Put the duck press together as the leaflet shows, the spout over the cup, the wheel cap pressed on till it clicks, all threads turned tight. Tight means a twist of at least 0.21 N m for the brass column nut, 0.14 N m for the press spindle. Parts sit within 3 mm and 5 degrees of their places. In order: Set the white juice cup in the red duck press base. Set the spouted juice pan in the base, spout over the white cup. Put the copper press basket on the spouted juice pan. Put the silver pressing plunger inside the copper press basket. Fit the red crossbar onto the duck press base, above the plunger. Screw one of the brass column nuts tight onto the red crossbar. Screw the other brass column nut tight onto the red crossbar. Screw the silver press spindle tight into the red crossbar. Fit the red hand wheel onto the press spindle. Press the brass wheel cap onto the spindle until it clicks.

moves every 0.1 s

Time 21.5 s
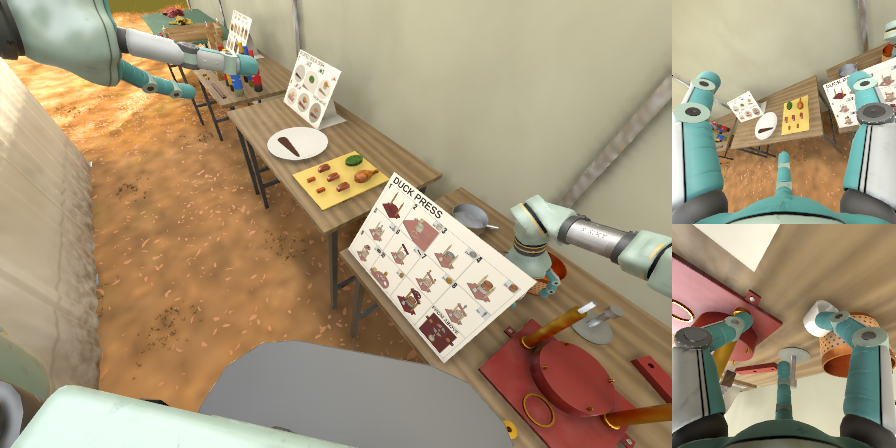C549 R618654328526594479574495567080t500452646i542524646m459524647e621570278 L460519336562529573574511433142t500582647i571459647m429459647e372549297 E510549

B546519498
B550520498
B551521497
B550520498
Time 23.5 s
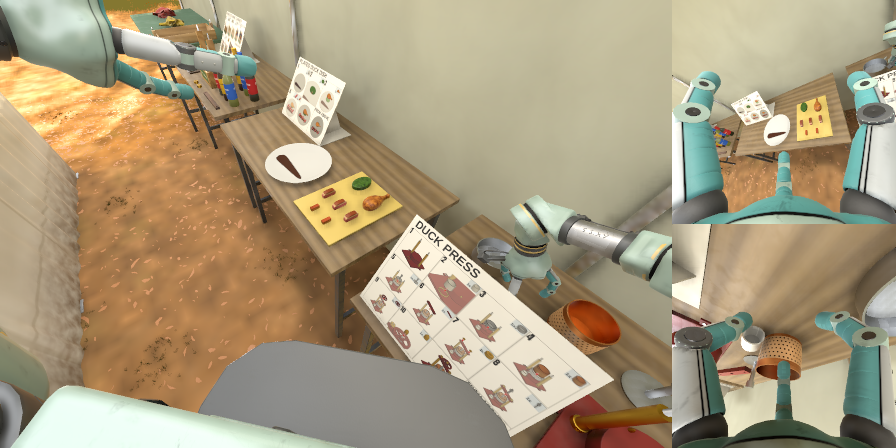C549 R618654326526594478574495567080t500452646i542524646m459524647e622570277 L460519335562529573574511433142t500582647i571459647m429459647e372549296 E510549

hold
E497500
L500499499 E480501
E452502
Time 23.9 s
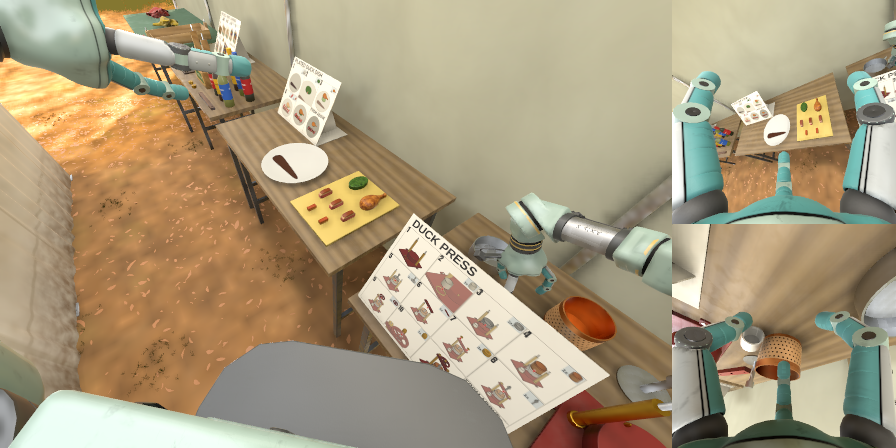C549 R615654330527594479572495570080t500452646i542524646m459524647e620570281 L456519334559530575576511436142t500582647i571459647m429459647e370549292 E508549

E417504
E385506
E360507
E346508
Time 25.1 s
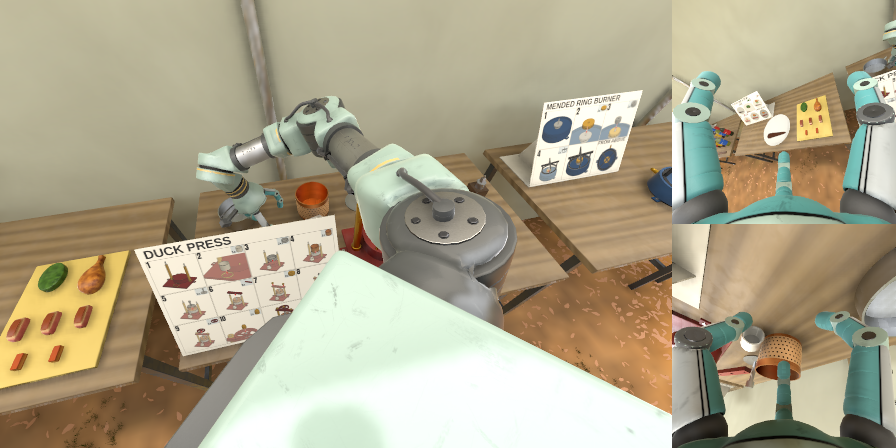C552 R448653376530594517463495593080t500452646i542524646m459524647e495568362 L384518231454529584588511545142t500582647i571459647m429459647e390547135 E441552

hold
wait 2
R507489500502502498500
R513478500505505496500
R522463502508508493500
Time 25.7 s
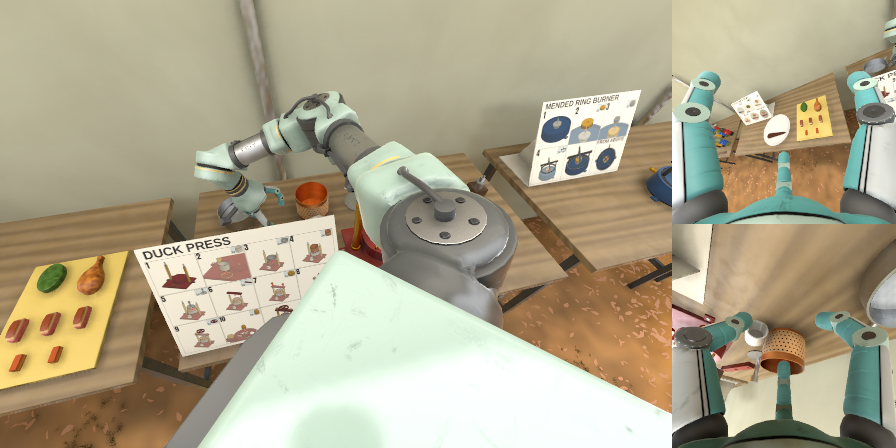C552 R451649376533592519466493594080t500452646i542524646m459524647e496567362 L384518231454530583588511545142t500582647i571459647m429459647e390547135 E441552

R528453502511510491500
R532445503513512490500
R534441502514513489500
R535441503515513489500
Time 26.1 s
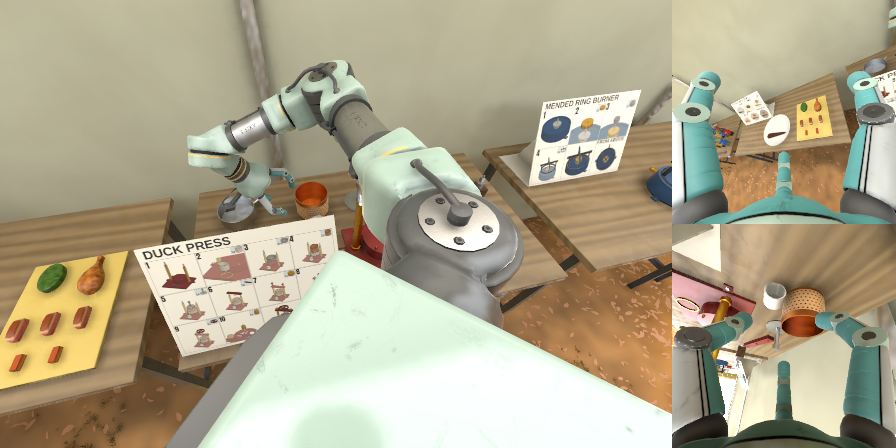C552 R461630377546584527478482596080t500452646i542524646m459524647e499555365 L384518231454529584588511545142t500582647i571459647m429459647e390547135 E441552

R535445503515513489500
R533461503515511490500
R529481502513510491500
R521512501510507493500
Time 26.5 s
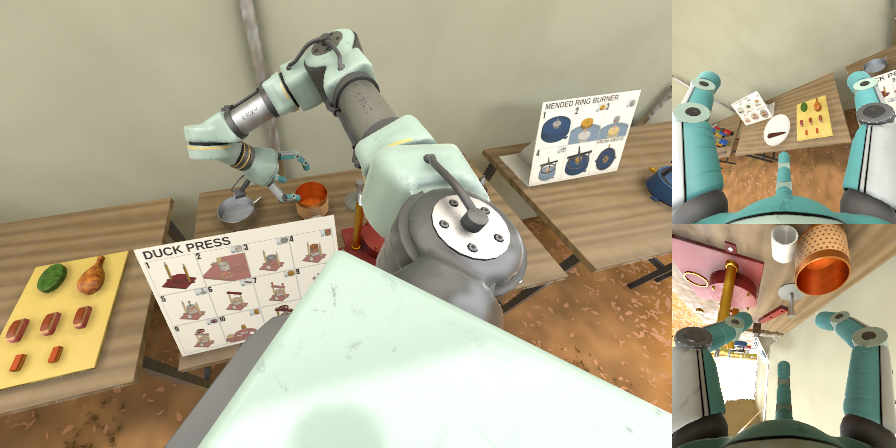C552 R472618378559573533487468594080t500452646i542524646m459524647e501544366 L384518231454529583588511545142t500582647i571459647m429459647e390547135 E441552

R513537501
R506557500
R503565500
R502566499
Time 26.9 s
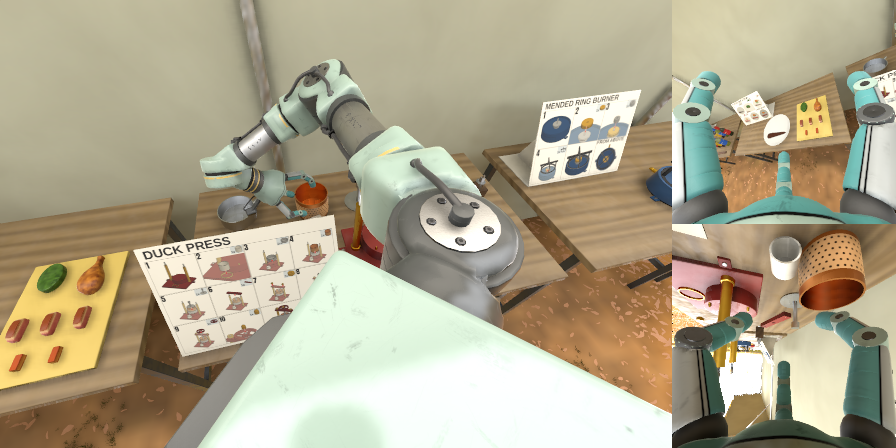C552 R475637378562571534489465593080t500452646i542524646m459524647e498555365 L384518231454530583588511545142t500582647i571459647m429459647e390547135 E441552

R502561499
R501549499
R501536499
R501520499
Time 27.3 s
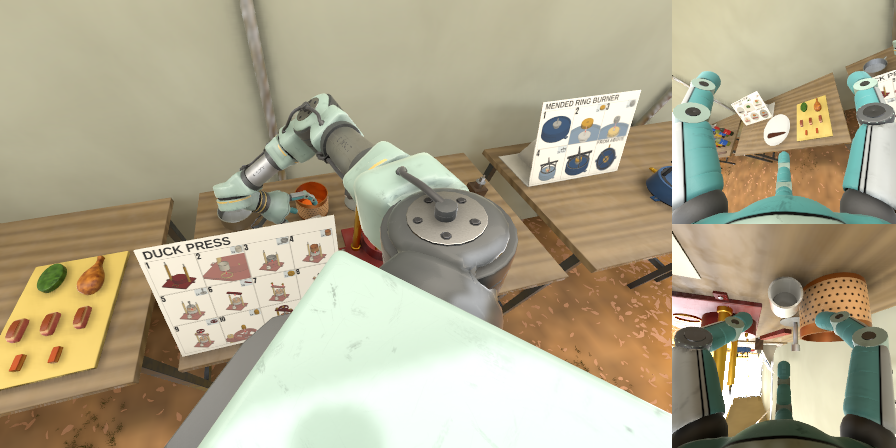C552 R475654378562571534489465593080t500452646i542524646m459524647e494568361 L384518231454529583588511545142t500582647i571459647m429459647e390547135 E441552

hold
hold
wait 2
R501499500501500500500
hold
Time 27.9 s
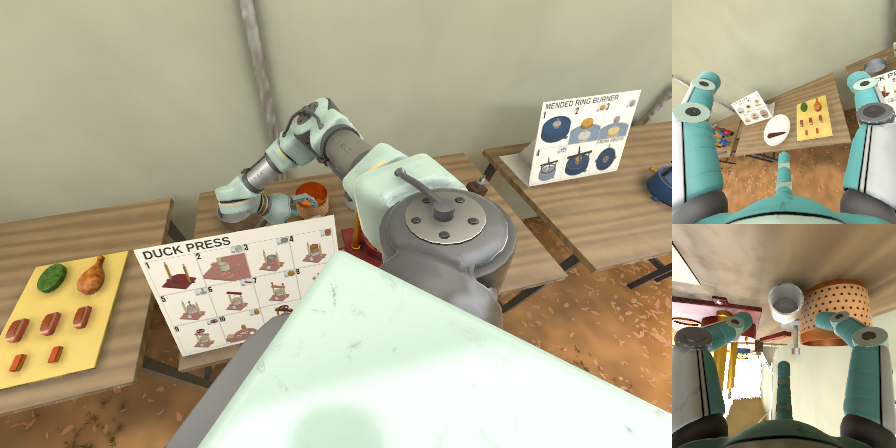C552 R475655378562571534489465593080t500452646i542524646m459524647e494569361 L384518231454529583588511545142t500582647i571459647m429459647e390547135 E441552

hold
hold
R505505502
R509512504500501500500
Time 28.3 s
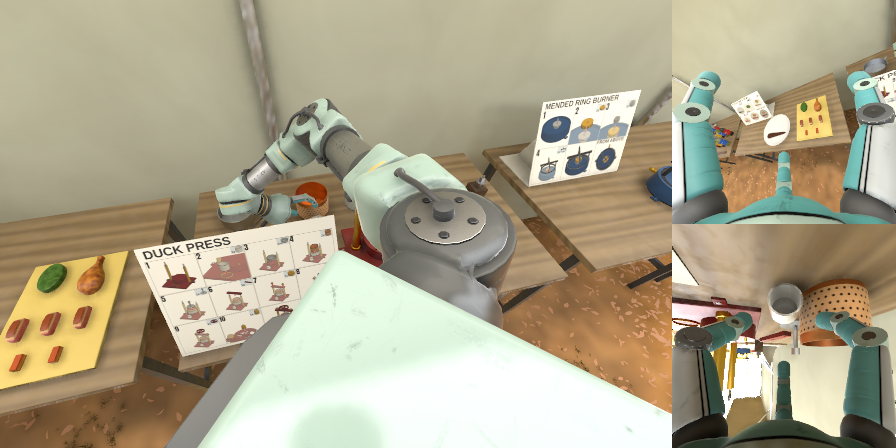C552 R475656379562570535489464593080t500452646i542524646m459524647e494570361 L384518231454529583588511545142t500582647i571459647m429459647e390547135 E441552

R514519506
R516521506500502500500
R515518505
R514514504
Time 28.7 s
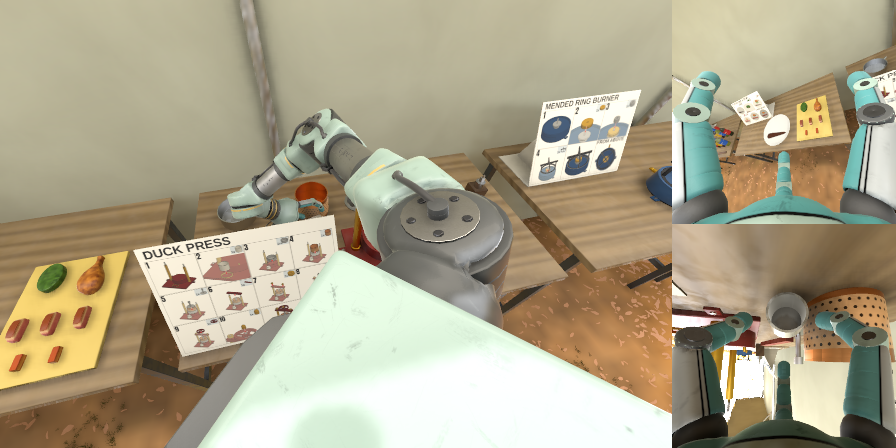C552 R480663381563570533490465593080t500452646i542524646m459524647e496574360 L384518231454530583588511545142t500582647i571459647m429459647e390547135 E441552

R512509502
R512507501
R510504500
R510502499
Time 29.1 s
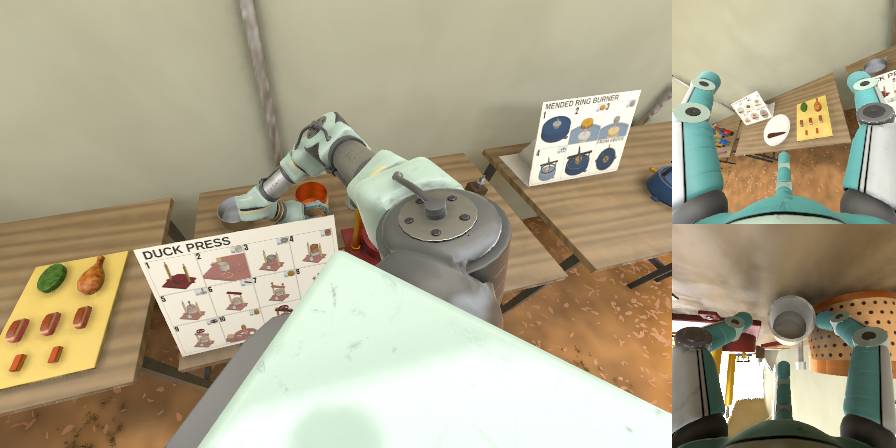C552 R484666381563570533490464593080t500452646i542524646m459524647e498576360 L384518231454529583588511545142t500582647i571459647m429459647e390547135 E441552

R509501498
R509500497
R508500496
R508500497
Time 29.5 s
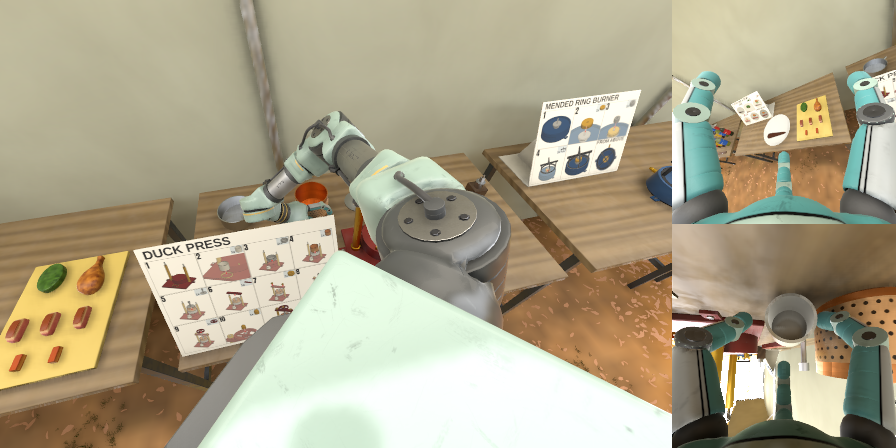C552 R486666380563570534490464593080t500452646i542524646m459524647e500576361 L384518231454529583588511545142t500582647i571459647m429459647e390547135 E441552

R506500498
hold
hold
Rt500504500i496498500m504498500
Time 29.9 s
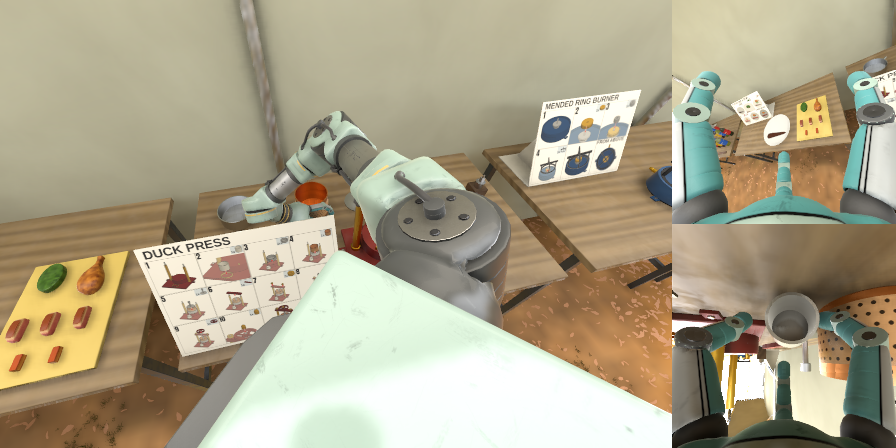C552 R487667380563570533490464593080t500452646i542524646m459524647e501576361 L384518231454529583588511545142t500582647i571459647m429459647e390547135 E441552

Rt500512500i489494500m510494500
Rt500512500m510494500
Rt500508500i493496500m507496500
Rt500504499i495497499m506497499
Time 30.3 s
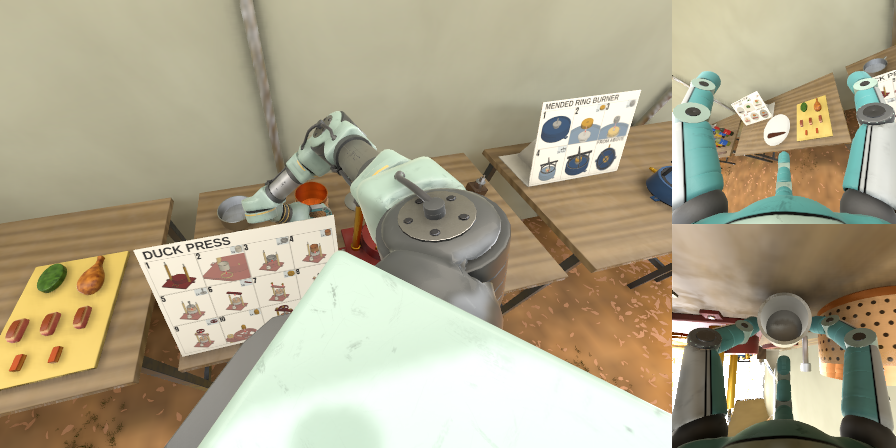C552 R487667380563570533490464593059t500463647i533519647m468518647e501576361 L384518231454530583588511545142t500582647i571459647m429459647e390547135 E441552

Rt500507498i491494497m509495497
Rt500511497i486491496m513493496
hold
Rt500512497i487489496m508495498
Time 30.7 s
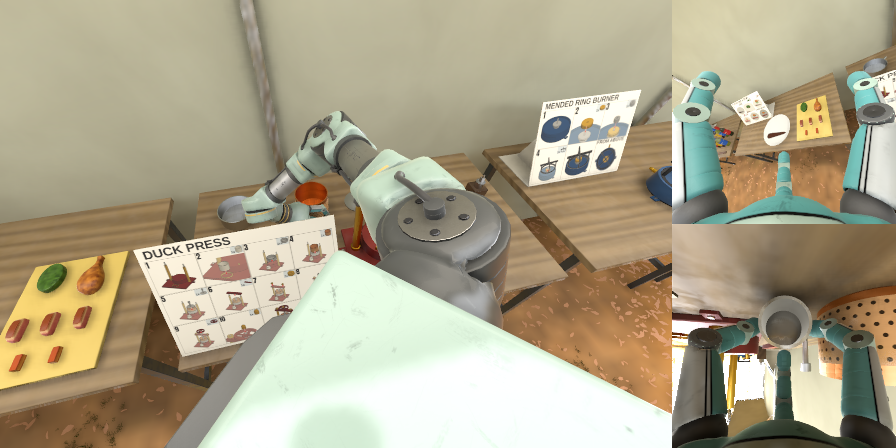C552 R487667380563570533490464593046t500465646i528520646m480512643e501576361 L384518231454530583588511545142t500582647i571459647m429459647e390547135 E441552

Rt500512497i489487496
Ri491487496
Rt500510498i493487497m500500501
Rt500509498i495487497m497502501
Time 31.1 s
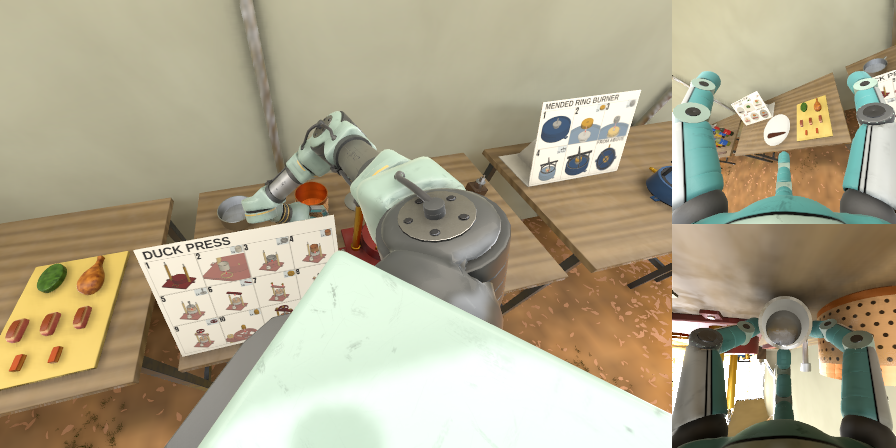C552 R487667380563570533490464593044t500465646i528520646m482510643e501576361 L384518231454529583588511545142t500582647i571459647m429459647e390547135 E441552

Rt500508498i496488498m496502501
R501497499t500506499i498490499m495503502
R501488499i497491499m496503502
R502480498499500501500t500507499i494490498m499501501
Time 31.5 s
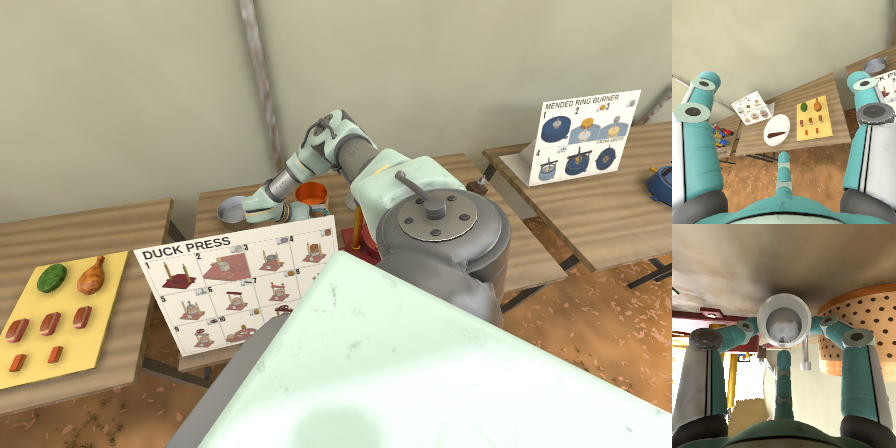C552 R487665380563570533490464593050t500464647i532518647m477513645e502575361 L384518231454530583588511545142t500582647i571459647m429459647e390547135 E441552

R506478495498500505500t500508498i493491497
R511482491495501509500i493492497
R512480490493501514500t500507498m499500499e544485511
R508472491491501517500i494493498m499500500
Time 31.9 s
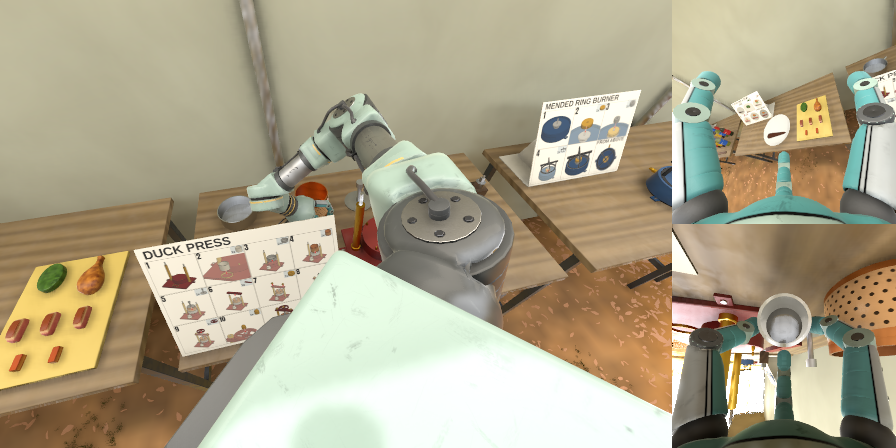C552 R490659377554579529495469595050t500464647i532518647m477513645e511569365 L384518231454529584588511545142t500582647i571459647m429459647e390548135 E441552

R503463494491501520500
R499459496490501520500t500508498i492491497m501499500
R496463497490501520500t500509498i491490497m503499499
R493470497490501520500
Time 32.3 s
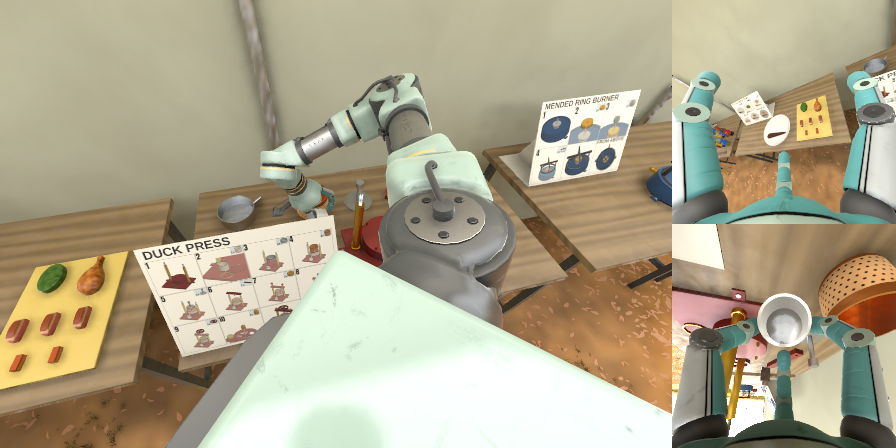C552 R488646376534592518502480598049t500465647i532518647m478513644e529561367 L384518231454529583588511545142t500582647i571459647m429459647e389548135 E441552

R490484497490501520500m501499499
R487496496490501520500t500508498i492491497
R484511496489501520500t500507498m499501500
R481522495489501521500i493491498m498501501
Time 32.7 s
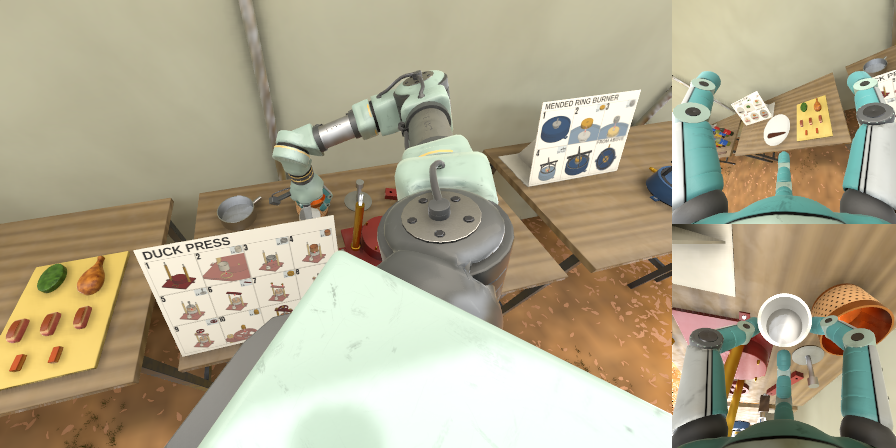C552 R483646374511599506506493600048t500465647i531519647m479512644e540559366 L384518231454529583588511545142t500582647i571459647m429459647e389548135 E441552

R479531495489501521500
R478534495490501520500i493491497m499500500
R479534495490501519500
R481532495491501518500
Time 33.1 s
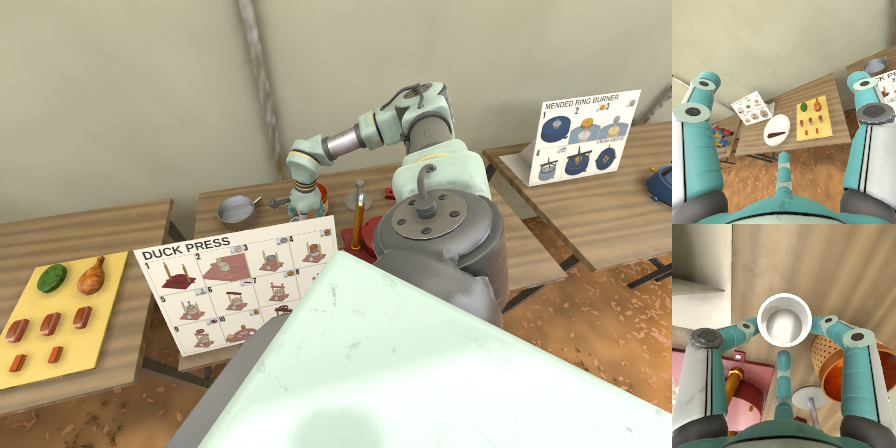C552 R474658372488599494507507599049t500465647i531519647m478513644e542564365 L384518231454530583588511545142t500582647i571459647m429459647e389548135 E441552

R485526496493501515500t500508498i492490497m501500500
R489519497495501512500t500509498i490489497m503499500
R494510498t500510497i490489496m503499499
R497504498
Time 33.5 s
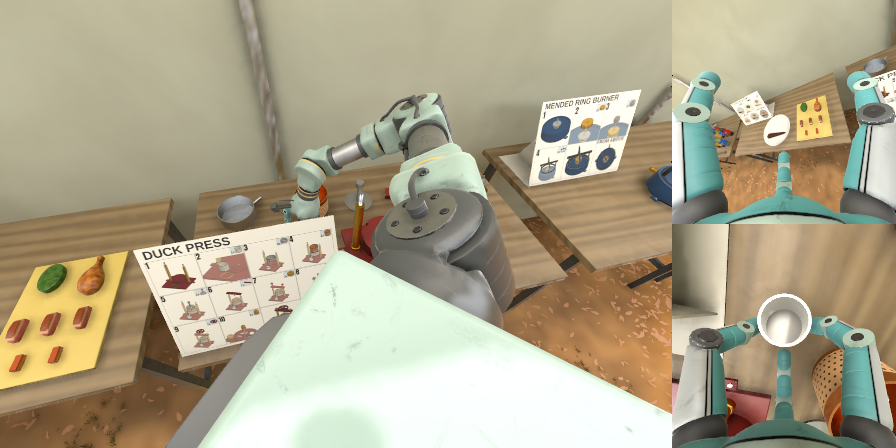C553 R470665372475596488507514599047t500465647i531519647m480512644e542568364 L384518231454530583588511545142t500582647i571459647m429459647e389548135 E441552

Rt500509498i491489497m500500499
Rt500508498i492490497m499501501
Ri493490497m498501501
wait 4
R501504499
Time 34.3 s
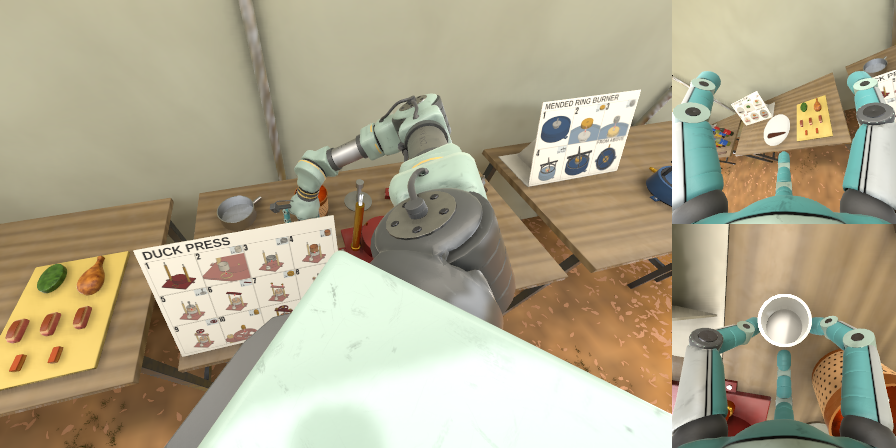C552 R470665371475596489507514599048t500465647i531519647m479512644e541569364 L384518231454530583588511545142t500582647i571459647m429459647e389548135 E441552

R501510499
R501513498
R500511499t500506499i495493498
R501506499t500502500i498497500
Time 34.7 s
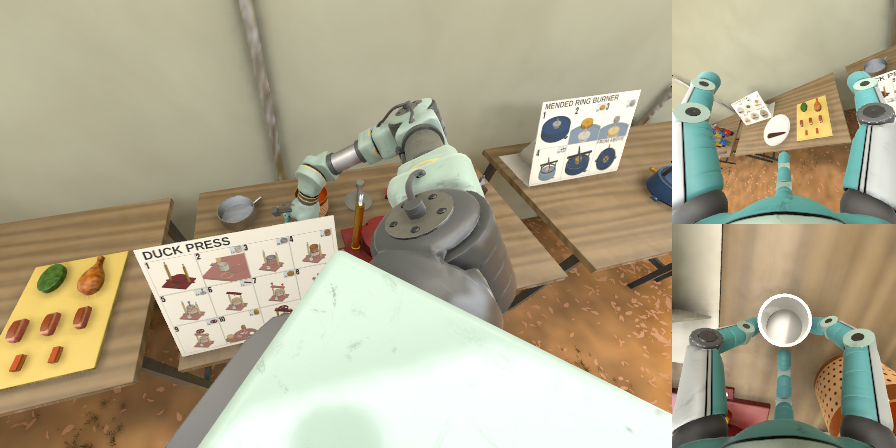C552 R470669371475596488507514599049t500464647i531519647m479512644e540571364 L384518231454530583588511545142t500582647i571459647m429459647e389548135 E441552

Rt500499500i501500500
Rt500498500i502501500m498501500
Rt500497499i503501499m496502500
Rt500496500i503502500m495503501
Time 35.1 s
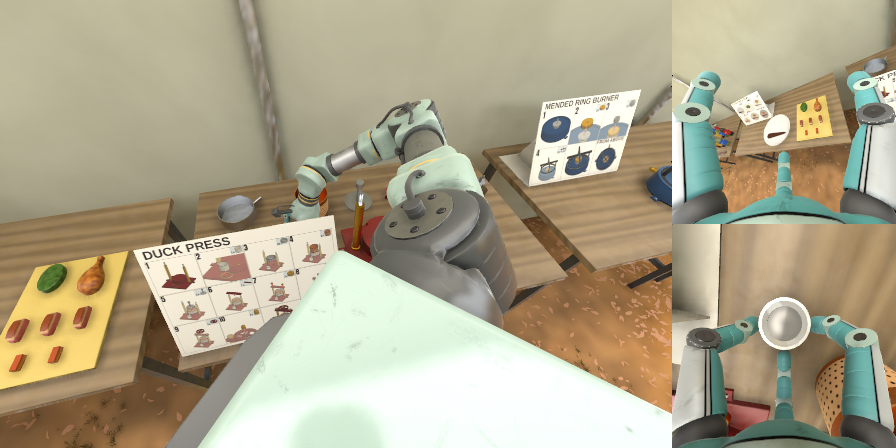C552 R470670371475596488507514599054t500462647i534520646m476514644e540571364 L384518231454530583588511545142t500582647i571459647m429459647e389548135 E441552

Rt500492500i507504500m487508502
Rt500494500i505502500m487508502
Rm489506501
Rm494503501
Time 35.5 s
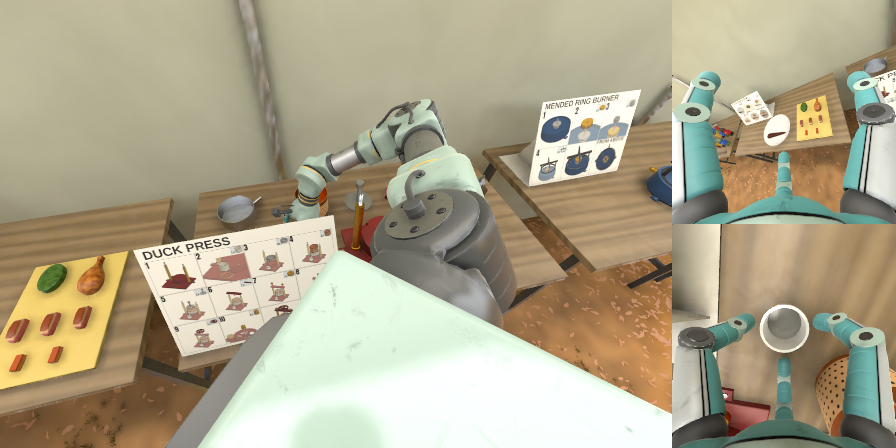C552 R470670371475596488507514599072t500455647i539523647m464521646e540571364 L384518231454530583588511545142t500582647i571459647m429459647e389548135 E441552

Rt500497500i503501500m494503500
R499499499501500497500t500496500i504502500m495503500
R498499498502500494500i503502500
R497499498504500491500
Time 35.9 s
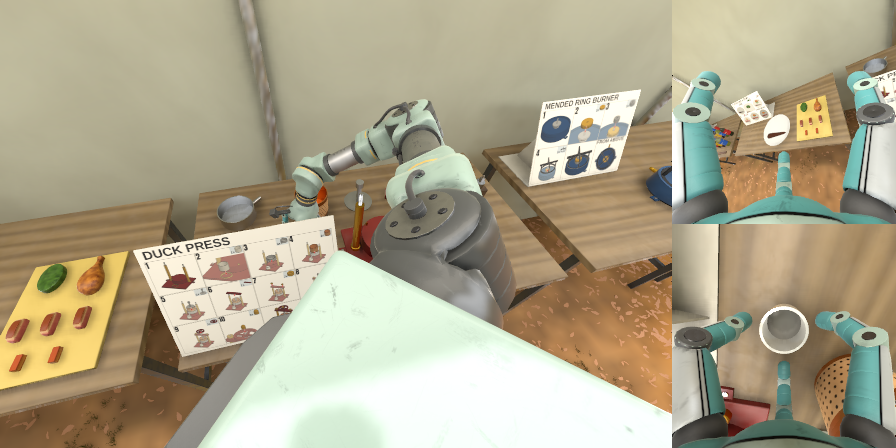C552 R469670371479597490508512599080t500451647i542524647m459524646e538571364 L384518231454530583588511545142t500582647i571459647m429459647e389548135 E441552

R497500497505500489500
R496500497506500488500
R496500497506500488500
R497499498506500489500
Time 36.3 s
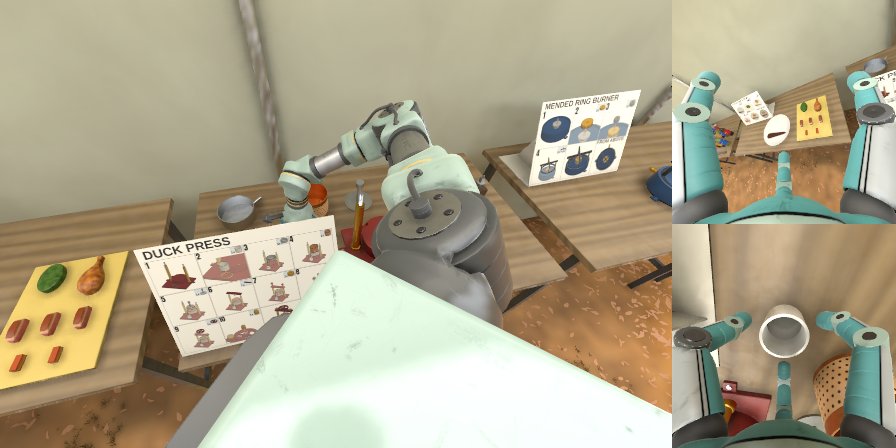C552 R469670371493600496509505600081t500451647i542524646m458524646e532572365 L384518231454530583588511545142t500582647i571459647m429459647e389548135 E441552

R497499498505500491500
R499499498503500494500
hold
hold
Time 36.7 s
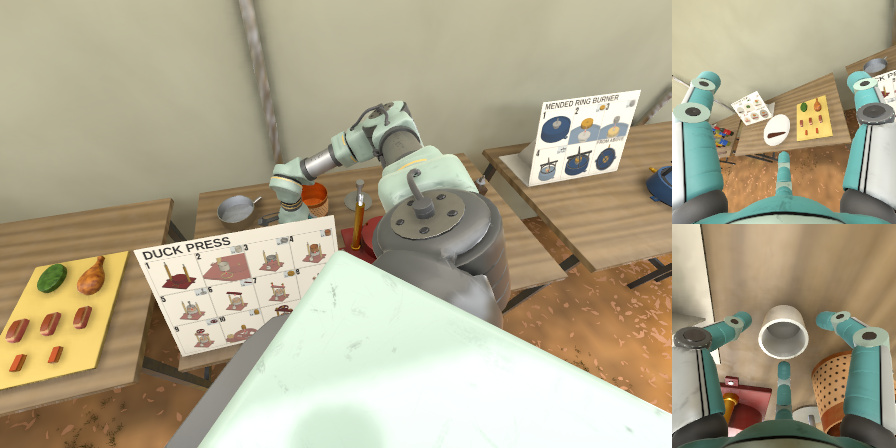C552 R468671371500600500509500600081t500451647i542524646m458524646e527572365 L384518231454529583588511545142t500582647i571459647m429459647e389548135 E441552

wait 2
R498499498
R496500496t500504500i496498500m504498500
Rt500512500i490494500m510494500
R498500498501500499500t500512500i490494500m510494500
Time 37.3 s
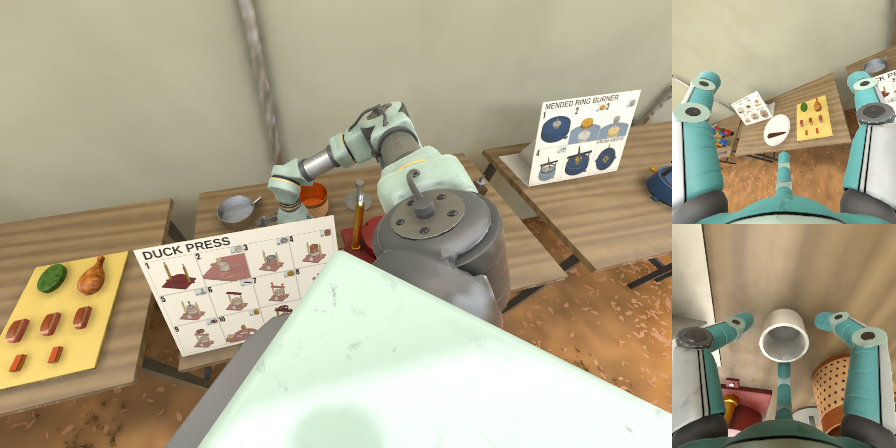C552 R467671370499600499509501600073t500455647i539523647m461522646e526573365 L384518231453530583588511545142t500582647i571459647m429459647e389548135 E441552

Rt500512500i490494500m510494500
Rt500512500i490494500m510494500
Rt500502500i499499500m501499500
Rt500503499i495497499m504498499
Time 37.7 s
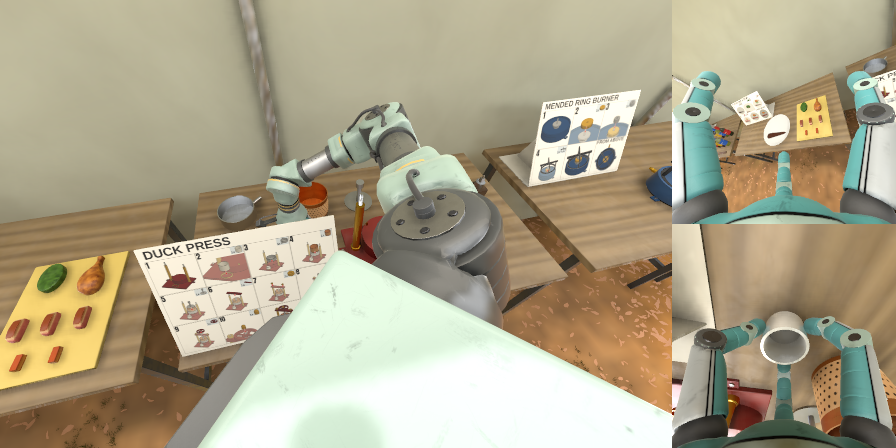C552 R467671370500600500509500600051t500467647i530517647m471517646e526573365 L384518231454530583588511545142t500582647i571459647m429459647e389548135 E441552

Rt500506497i490494496m508495497
Rt500510497i486492495m513493496
hold
Rt500509497i489493496
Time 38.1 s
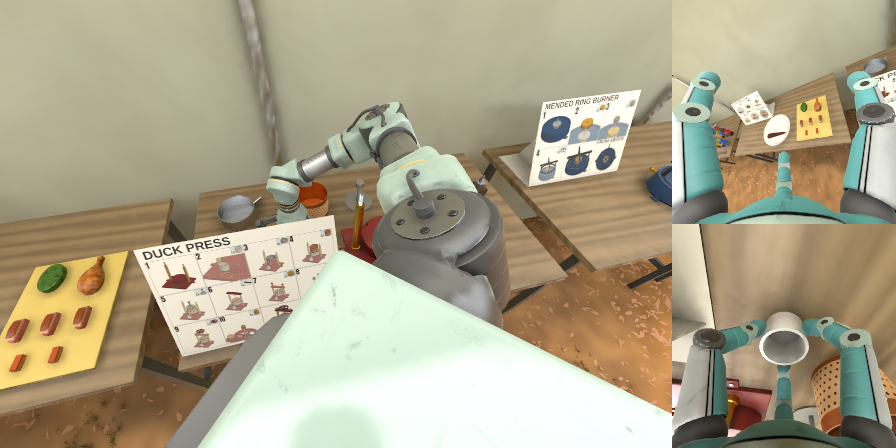C552 R467671370500600500509500600047t500469646i527516646m473515646e526573365 L384518231454530583588511545142t500582647i571459647m429459647e389548135 E441552

Rm511494496
hold
hold
R501488499
R500477499
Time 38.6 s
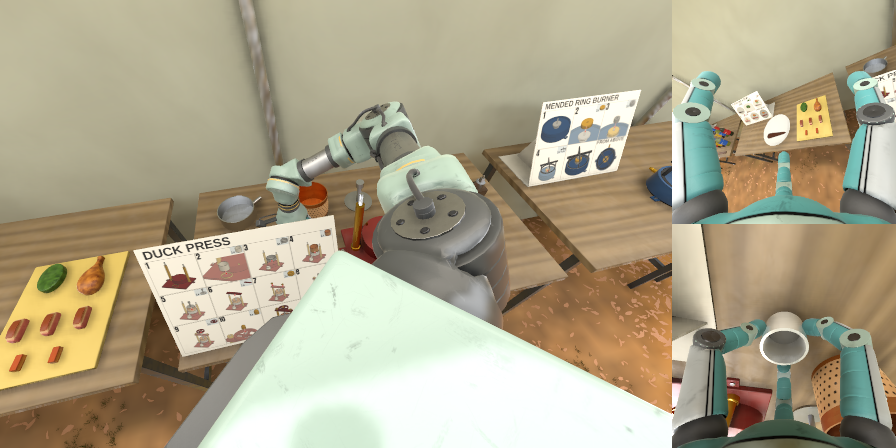C552 R467670370501600500509500600047t500469646i528516646m473516646e526573365 L384518231454530583588511545142t500582647i571459647m429459647e389548135 E441552

R496462499500501501500
R490453499500503500500
R480447500500506500500
R473444500500508500500
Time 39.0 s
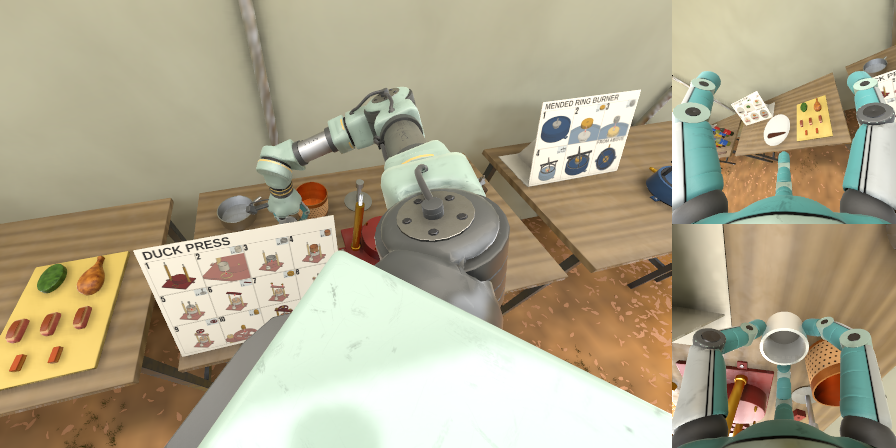C552 R463654370500600500513500599047t500469646i528516646m473516646e527566366 L384518231453529583588511545142t500582647i571459647m429459647e389548135 E441552

R468444500499509500500
R466443500500509500500
R466443500500510500500
R467443500500510500500
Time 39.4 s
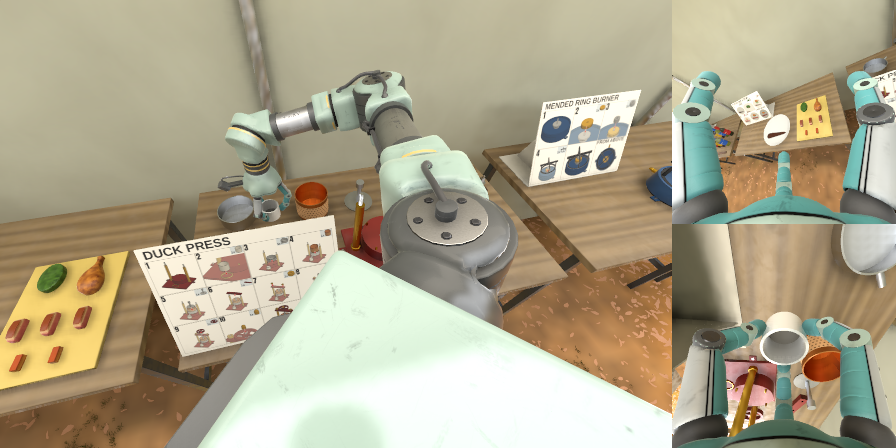C553 R451635370500600500524500597047t500469646i528516646m473516646e521560367 L384518231454530583588511545142t500582647i571459647m429459647e390548135 E441552

R468443500500510500500
R467444500500509500500
R467444500500509500500
R467444500500509500500
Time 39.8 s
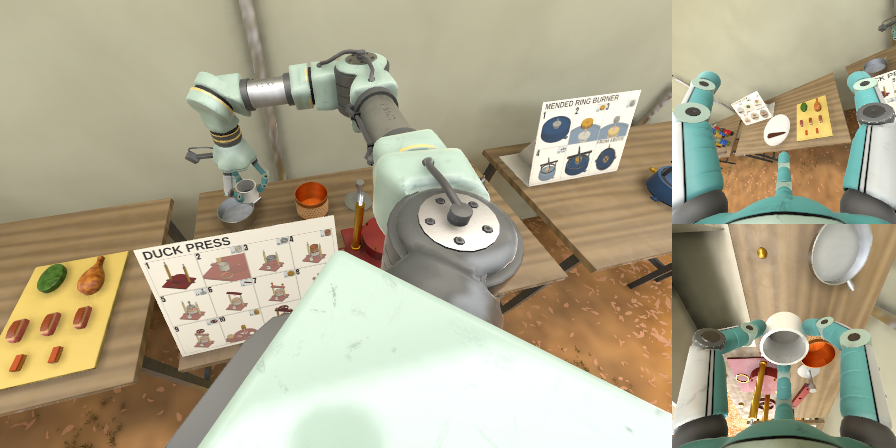C552 R440616371500600500535500594047t500469646i528516646m473516646e512552368 L384518231454530583588511545142t500582647i571459647m429459647e390548135 E441552

R469446500500509500500
R472451500500509500500
R478460500500507500500
R484470499500505500500
